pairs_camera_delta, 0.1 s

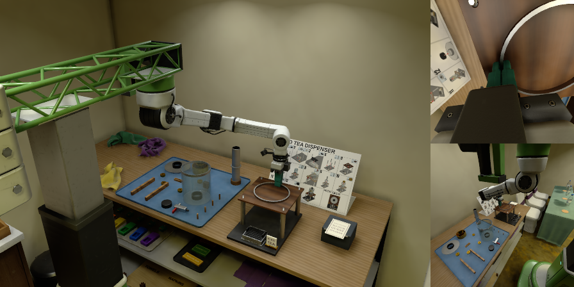R 294 185 1738, 1 92 40, -51 35 -79, 6. Base. Camera 1073, -2 -91 -42

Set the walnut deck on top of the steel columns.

position x=+0 y=+2 z=+1 rotation rx=-0.5 ry=-0.1 rz=+0.2 grip=-6
